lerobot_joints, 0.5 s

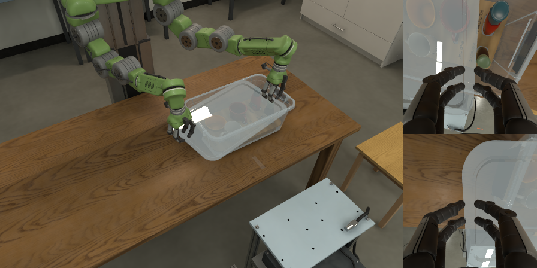R joints -15 47 48 14 61 -141 -30, 646 -21 962, -3 11 -99, -20 97 11, 16, tips 19 -16 146, 18 16 146, -18 16 146, -18 -16 146. L joints 27 55 38 15 61 -142 -48, 629 446 964, 1 -10 -99, -20 97 -10, 16, tips 18 15 146, 18 -17 146, -18 -17 146, -18 15 146. Torso joints 624. Base. Camera 1497 -400 1939, -61 33 -72, 48 88 0
{"right_j1.pos": -15.2, "right_j2.pos": 47.1, "right_j3.pos": 48.4, "right_j4.pos": 14.2, "right_j5.pos": 61.1, "right_j6.pos": -140.9, "right_j7.pos": -29.9, "right_grip.pos": 12, "right_thumb_x.pos": 18.5, "right_thumb_y.pos": -15.7, "right_thumb_z.pos": 145.9, "right_index_x.pos": 18.4, "right_index_y.pos": 16.1, "right_index_z.pos": 145.9, "right_middle_x.pos": -18.4, "right_middle_y.pos": 16.2, "right_middle_z.pos": 145.8, "right_ring_x.pos": -18.4, "right_ring_y.pos": -15.7, "right_ring_z.pos": 145.6, "left_j1.pos": 27.2, "left_j2.pos": 55.0, "left_j3.pos": 37.8, "left_j4.pos": 15.3, "left_j5.pos": 61.2, "left_j6.pos": -141.5, "left_j7.pos": -48.4, "left_grip.pos": 12, "left_thumb_x.pos": 18.2, "left_thumb_y.pos": 14.7, "left_thumb_z.pos": 145.6, "left_index_x.pos": 18.4, "left_index_y.pos": -16.8, "left_index_z.pos": 145.7, "left_middle_x.pos": -18.4, "left_middle_y.pos": -16.9, "left_middle_z.pos": 145.9, "left_ring_x.pos": -18.4, "left_ring_y.pos": 14.9, "left_ring_z.pos": 145.8, "t1.pos": 623.6, "forward.pos": 0.0, "left.pos": 0.0, "turn_left.pos": 0.0}

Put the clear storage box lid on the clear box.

{"right_j1.pos": -15.1, "right_j2.pos": 47.5, "right_j3.pos": 47.7, "right_j4.pos": 14.3, "right_j5.pos": 60.9, "right_j6.pos": -140.7, "right_j7.pos": -30.2, "right_grip.pos": 1, "right_thumb_x.pos": 18.5, "right_thumb_y.pos": 6.3, "right_thumb_z.pos": 135.3, "right_index_x.pos": 18.4, "right_index_y.pos": -13.7, "right_index_z.pos": 130.8, "right_middle_x.pos": -18.4, "right_middle_y.pos": -13.0, "right_middle_z.pos": 131.6, "right_ring_x.pos": -18.4, "right_ring_y.pos": 16.2, "right_ring_z.pos": 128.6, "left_j1.pos": 27.0, "left_j2.pos": 55.3, "left_j3.pos": 36.3, "left_j4.pos": 16.7, "left_j5.pos": 61.6, "left_j6.pos": -142.3, "left_j7.pos": -47.6, "left_grip.pos": 1, "left_thumb_x.pos": 18.2, "left_thumb_y.pos": -7.1, "left_thumb_z.pos": 133.9, "left_index_x.pos": 18.4, "left_index_y.pos": 12.1, "left_index_z.pos": 131.6, "left_middle_x.pos": -18.4, "left_middle_y.pos": 13.2, "left_middle_z.pos": 130.7, "left_ring_x.pos": -18.4, "left_ring_y.pos": -15.1, "left_ring_z.pos": 129.8, "t1.pos": 623.7, "forward.pos": -64.5, "left.pos": 116.4, "turn_left.pos": -5.2}
